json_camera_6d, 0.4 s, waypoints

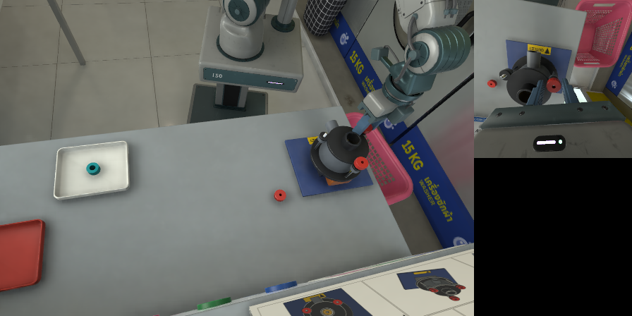R 303 -72 651, -10 46 88, 90 -34 28, 35. Camera 1463, 11 -46 -88
{"arm": {"position": [0.303, -0.072, 0.651], "rotation": [-0.428, -0.820, 0.379, 0.898, -0.338, 0.283], "gripper": 0.035}}

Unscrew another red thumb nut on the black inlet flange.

{"arm": {"position": [0.304, -0.072, 0.652], "rotation": [-0.379, -0.837, 0.395, 0.920, -0.292, 0.263], "gripper": 0.035}}
